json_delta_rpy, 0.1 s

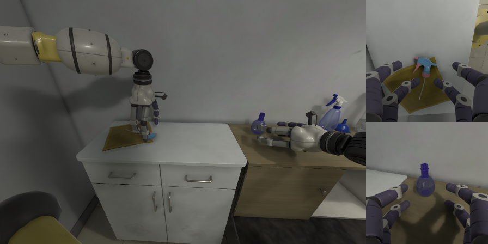R 946 -113 53, 70 63 -34, 67 -74 0, 114, tips 29 -70 234, 29 70 234, -29 70 234, -29 -70 234. L 643 503 72, -4 4 -100, -94 -34 3, 152, tips 30 90 234, 29 -88 234, -29 -34 234, -29 34 234. Camera 164 41 431, 80 40 -45, 45 -89 0

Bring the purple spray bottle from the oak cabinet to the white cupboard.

{"right": {"position": {"x": 6.6, "y": 8.0, "z": -2.6}}, "left": {"position": {"x": 1.8, "y": -0.8, "z": -5.8}, "rotation": {"roll": -0.2, "pitch": 0.0, "yaw": 0.0}}}
